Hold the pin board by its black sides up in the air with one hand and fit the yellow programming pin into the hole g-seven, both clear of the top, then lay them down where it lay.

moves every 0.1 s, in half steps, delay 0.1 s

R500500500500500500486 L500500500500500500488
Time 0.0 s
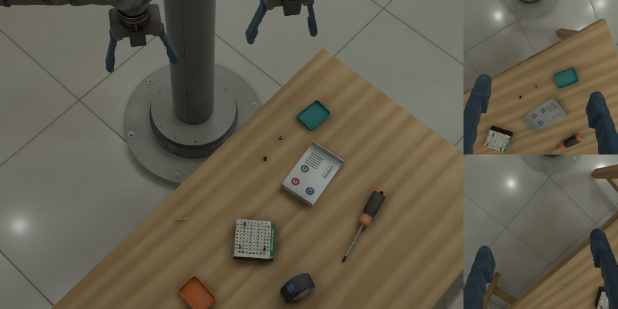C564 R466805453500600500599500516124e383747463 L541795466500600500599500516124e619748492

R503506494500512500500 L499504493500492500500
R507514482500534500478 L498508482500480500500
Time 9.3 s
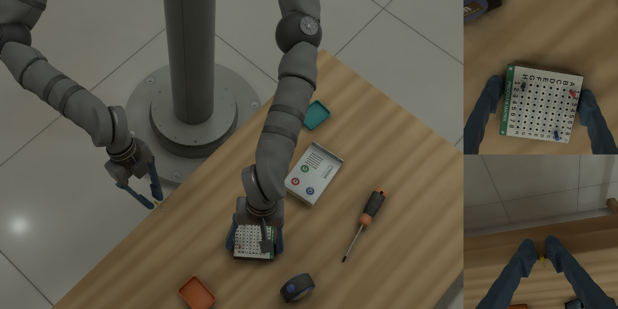C564 R470865395531590471568500573012e389810471 L529861367499598482400500507090e549785459

L500500500500500500490
L500500500500500500490
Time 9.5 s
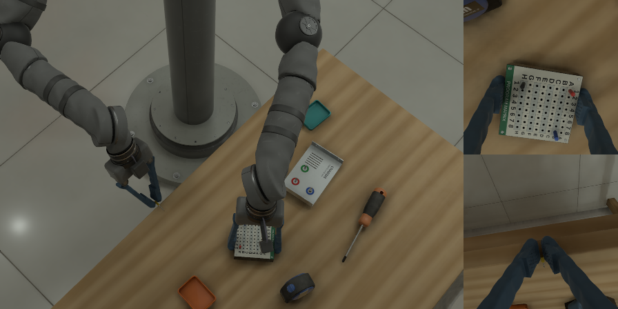C564 R470865395531590471568500573003e389810471 L529861367499598482400500507089e550785459

L500500500500500500490
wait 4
R500492500 L500492500
R501482501500498500500 L499482501
R506466503496490501500 L499466504
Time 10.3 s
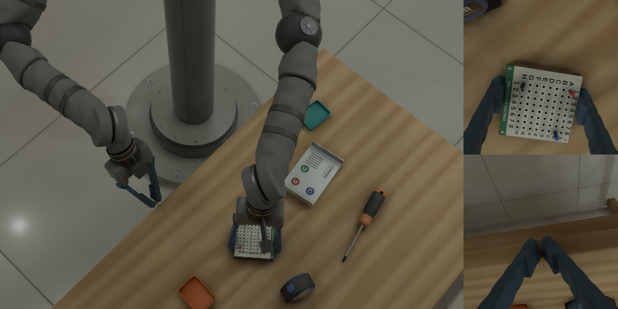C564 R470865395531590471568500573003e389810471 L529861367499598482400500507089e550785459

R510454504492480503500 L496458510500498500500
R511448506483464506500 L497458514503496500500
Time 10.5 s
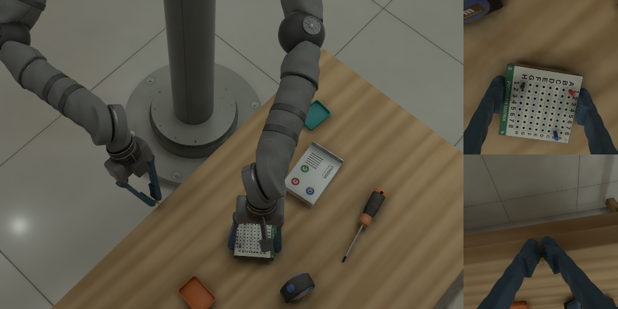C564 R471862395532590471567501574003e389809471 L529859367499598482400500507089e552784459

R513450507477450509500 L494464517503492500500
R516454507473440510500 L494468520506488500500
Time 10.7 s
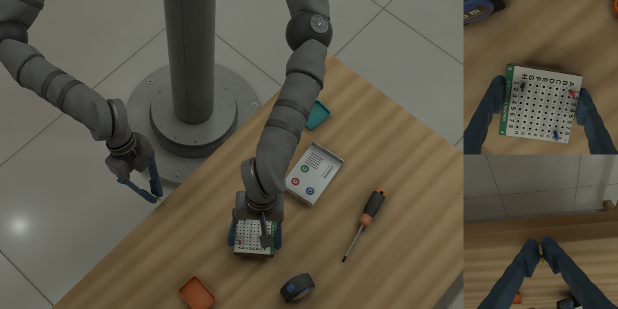C564 R472859395532590470563503578003e388807470 L529856368499598482400500506089e556783459

R518456507472438511500 L492472520507482499500
R520456508469438512500 L496474521510478499500
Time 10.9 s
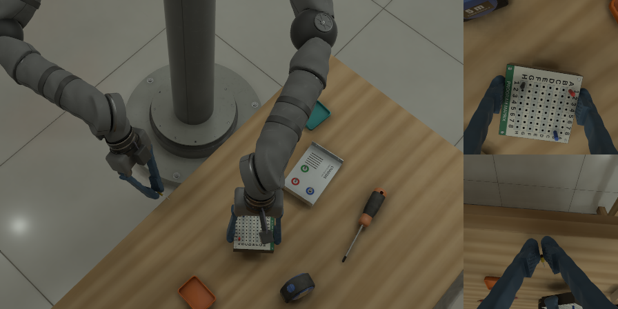C564 R473854396535588469545513588003e386805470 L528852370500599483400500503089e558782459

R521456510469440512500 L492476523511476497500
R523456511468440513500 L493478524511474497500
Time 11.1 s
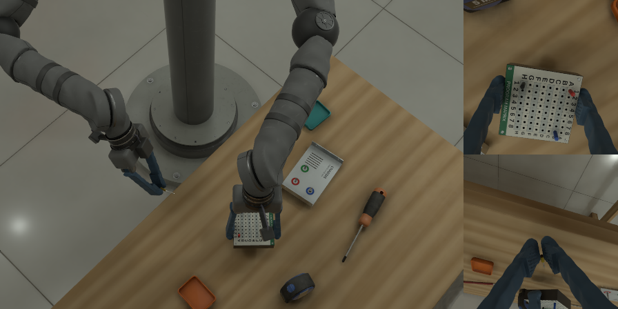C564 R475850397538587468528523593003e385802469 L528850372501599485400501497089e558781459

R524454510468440513500 L492478526510472496500
R524456513465442513500 L492480528510470496500
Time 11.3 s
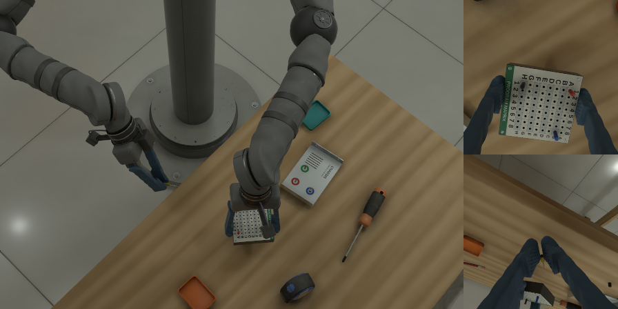C564 R477846398541585466510532594003e383800469 L527848374503599489401502489089e556779459

R527456513465442513500 L490480530510472496500
R528456514465442513500 L489482531510472496500
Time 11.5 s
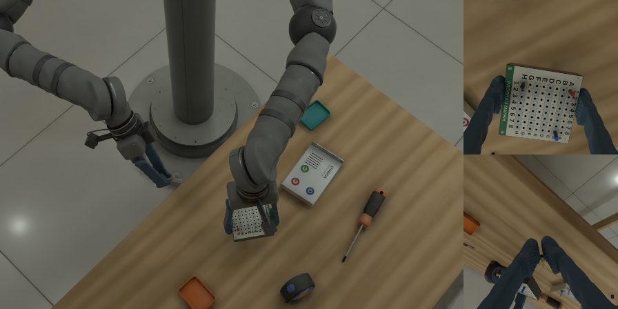C564 R479842399543583465492542590003e382798468 L527846376505600492402503480089e556778458

R528456511463442514500 L489482531510472496500
R530458513462444516500 L490484533510472493500e491480497
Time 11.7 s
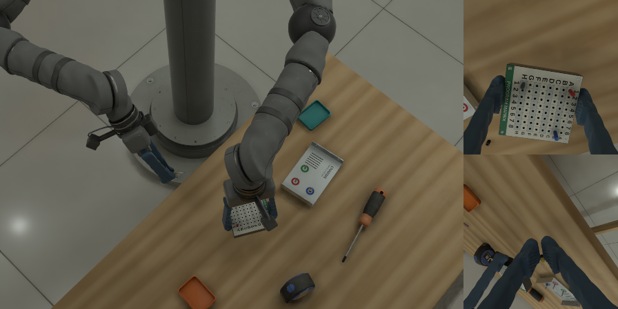C564 R481838400546581464475551582003e381796468 L526845379507600495404505473089e555777458

R531458511460446514500 L492486531510472493500e490476496
R531460511460446514500 L492486531510472493500
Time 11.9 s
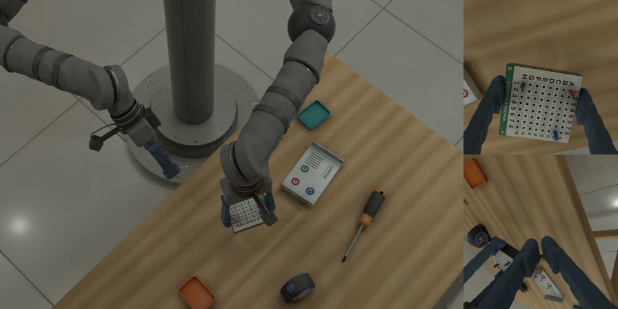C564 R484835401549579463459558571003e381794467 L525843381509600498407507464089e555776458

R533462510459446516500 L492486531508472494500
R534464511459446516500 L490488533508472491500
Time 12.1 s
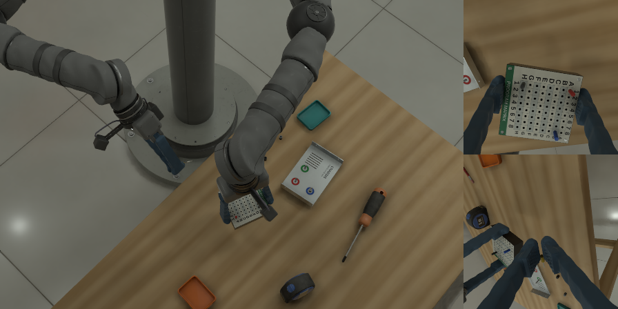C564 R486831402551577462446563556003e381792467 L524842384511599502410511457089e554774458

R535466513458448517500e500472492 L490488533508472491500
R534466511456448516500e500472492 L489490531508472491500
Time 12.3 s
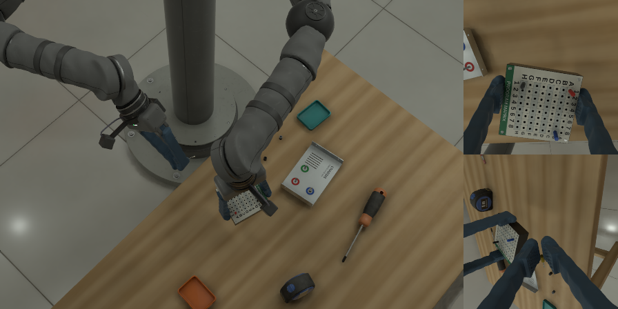C564 R489828403553575461435566538003e381790466 L523841387513599505414513450089e554773458

R533470510455450517500 L489490531508472491500
R534472508455450517500 L490492530507472490500
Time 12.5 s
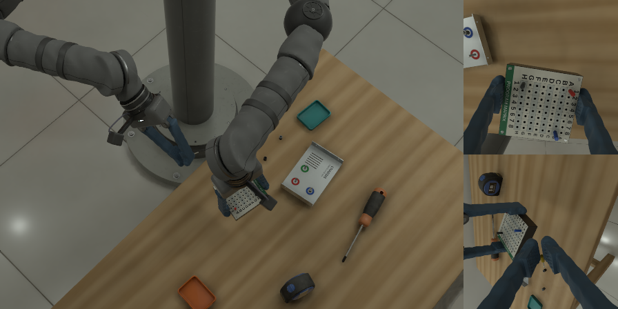C564 R492825404556573460427566519003e381787465 L522840389515599508419517443089e552772457

R534474508455450517500 L490492530507472490500
R535476507453452519500 L492492528506474489500
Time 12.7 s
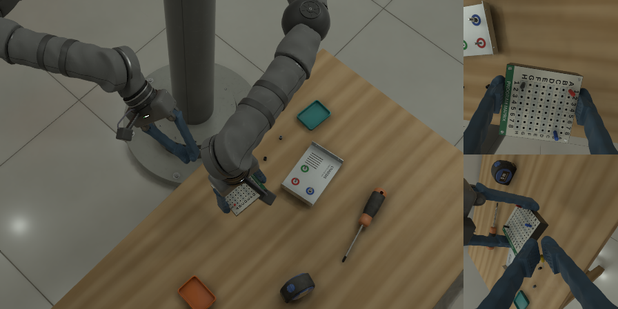C564 R495823404558570459423563498003e381785465 L521839392517598512425520437089e551771457

R534478505453452519500 L493492527504476490500
R535482504452454517500 L492492526504478490500
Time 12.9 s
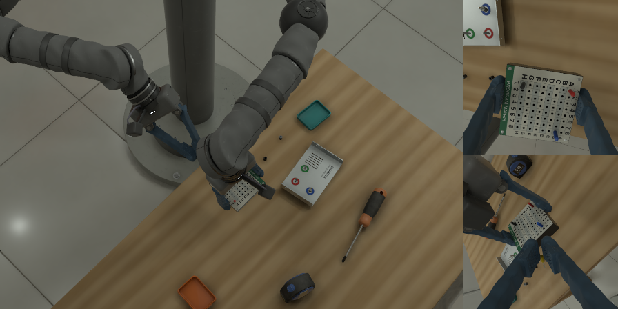C564 R498821405560568458421557478003e382784464 L521839395518597515431524431089e550771457

R537488503452456517500 L492494526506480491500e493486499
R547494501455458517500 L492494528504482493500
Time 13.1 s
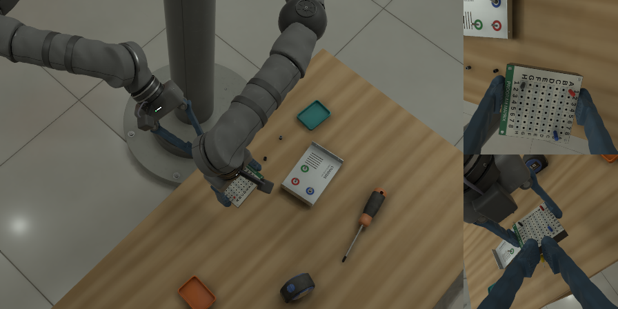C564 R501819405563565457422548460003e382782463 L520838397520596517437526427089e550771457

R554502500459464516500 L492494528503486494500
R554512497472476511500 L493496524
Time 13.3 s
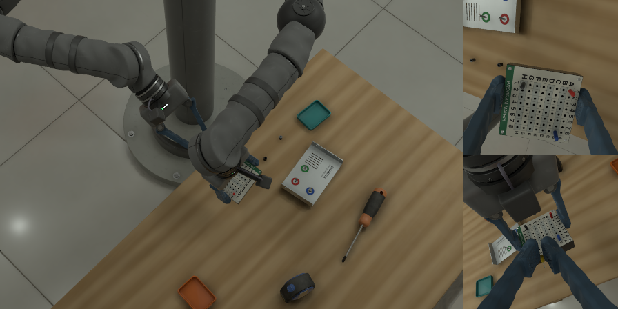C564 R504818405565562456426537444003e384782462 L519838399522596520442529424089e549769457

R544518493 L494498517
R528520491e528504489
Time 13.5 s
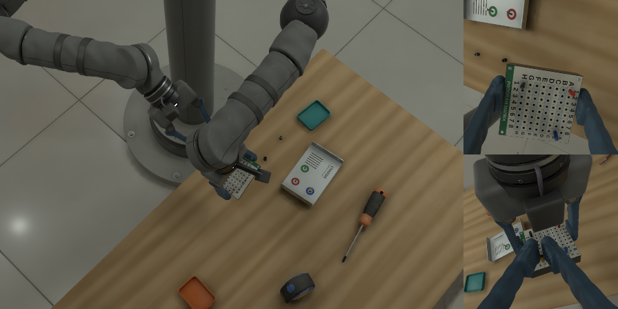C564 R508819405566561456430530435003e387782460 L519838401522595520444530423089e550769457

R518516493e518502493
R510508496e510500496
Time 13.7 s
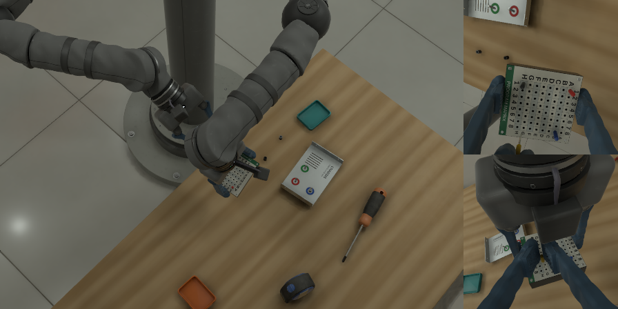C564 R513821405566561456431526432003e390783459 L518837402522595521445530422089e551769457

R504504499
hold
